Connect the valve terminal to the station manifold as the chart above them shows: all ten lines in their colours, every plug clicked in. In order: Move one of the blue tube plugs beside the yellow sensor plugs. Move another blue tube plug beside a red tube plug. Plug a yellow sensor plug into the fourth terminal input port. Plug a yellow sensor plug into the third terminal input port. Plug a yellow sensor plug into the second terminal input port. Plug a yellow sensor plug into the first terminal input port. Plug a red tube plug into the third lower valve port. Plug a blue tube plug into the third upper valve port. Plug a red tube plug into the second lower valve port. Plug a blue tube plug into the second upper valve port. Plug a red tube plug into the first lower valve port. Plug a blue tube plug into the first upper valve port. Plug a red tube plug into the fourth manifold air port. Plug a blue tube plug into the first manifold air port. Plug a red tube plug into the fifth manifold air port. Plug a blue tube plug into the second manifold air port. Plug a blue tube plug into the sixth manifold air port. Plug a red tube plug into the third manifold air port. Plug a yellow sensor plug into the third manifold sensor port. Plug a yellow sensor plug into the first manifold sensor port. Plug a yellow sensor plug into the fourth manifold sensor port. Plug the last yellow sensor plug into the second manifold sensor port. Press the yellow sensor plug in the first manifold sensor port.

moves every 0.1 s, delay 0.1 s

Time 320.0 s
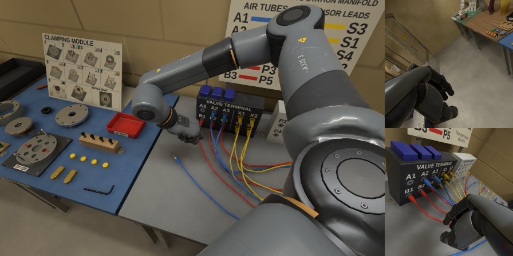C548 R494625347495599514600504509019t517529623i525565625m506565624r487540566e546537340 L362525196499600499599500485022t516472624i525434624m506434624r487460566e418542142 E465548

R484513486499483498500
R484515487499483498500
R486517489499482498500
R488518490498482499500
R490519492498484499500
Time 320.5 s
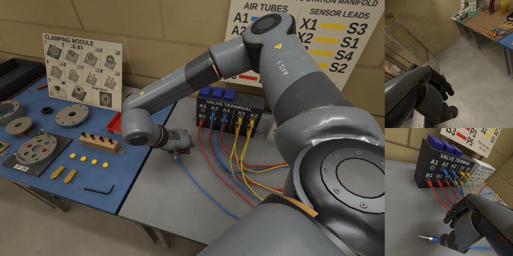C548 R486633340495599509591501541022t516527624i525566625m506566625r487540566e537541341 L362525196499600499599500485022t516472624i525434624m506434624r487460566e418542142 E465548

R493519495499485499500
R496515497500488499500
R498510498500493499500
R499505499500497500500
R500501501500499500500
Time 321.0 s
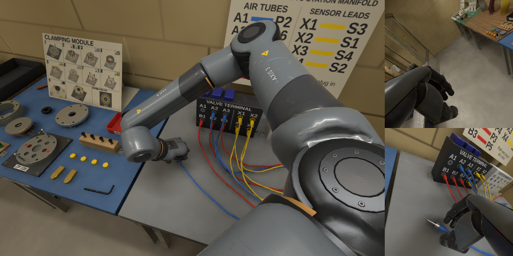C548 R483640338495600507582500557022t516527624i525566625m506566625r487540566e533544341 L362525196499600499599500485022t516472624i525434624m506434624r487460566e418542142 E465548

hold
R501500500
hold
R501501502
R503503504
R505506507
